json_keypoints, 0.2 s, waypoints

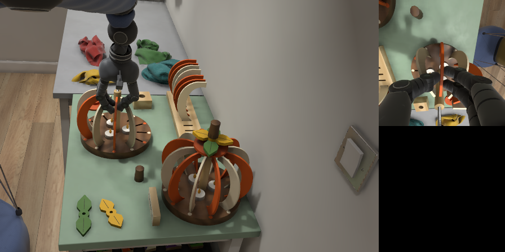R 632 -156 183, -3 18 -98, -100 8 5, 3, tips 0 -14 176, 15 12 178, -15 12 178. Base. Camera 580 -1170 830, 23 79 -57, 97 -19 13
{"arm": {"points": [635.6, -178.4, 301.3, 643.0, -157.2, 182.8, 620.1, -155.3, 184.0], "thumb": [0.0, -13.9, 176.4], "index": [15.2, 11.5, 178.3], "middle": [-15.2, 11.7, 177.9]}, "base": [0.0, 0.0, 0.000]}

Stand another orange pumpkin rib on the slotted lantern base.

{"arm": {"points": [635.8, -178.4, 300.6, 645.6, -157.4, 182.1, 617.8, -155.1, 183.5], "thumb": [0.0, -16.8, 175.9], "index": [15.2, 14.5, 177.8], "middle": [-15.2, 14.7, 177.3]}}
